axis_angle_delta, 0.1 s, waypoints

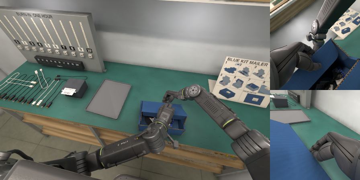R 571 -74 862, -32 37 -87, 81 58 -6, 0, tips 12 39 101, 19 44 106, 3 43 105, -11 42 102, -23 44 92. L 444 -90 942, 50 -21 -84, -82 22 -53, 26, tips 14 -29 106, 18 -65 107, 3 -70 105, -10 -76 103, -23 -79 90. Base. Head 12 50. Camera 129 15 1478, 63 13 -77, 21 -98 0

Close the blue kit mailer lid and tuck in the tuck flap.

right position: 0.0 0.0 -0.1; rotation: -0.04 -0.69 -0.72 0.4; thumb: 0.0 -0.1 0.1; index: -0.1 -0.2 -0.1; middle: 0.0 -0.1 0.0; ring: 0.0 0.0 0.0; little: 0.0 0.0 0.0
left position: 0.3 0.2 0.1; rotation: 0.92 0.36 0.14 3.6; gripper: 1.5; thumb: 0.0 0.0 -0.1; index: 0.0 0.3 0.0; middle: 0.0 0.2 0.1; ring: 0.0 -0.2 0.0; little: -0.1 0.0 0.0
base: 0.0 0.0 0.0
head: -0.2 0.0
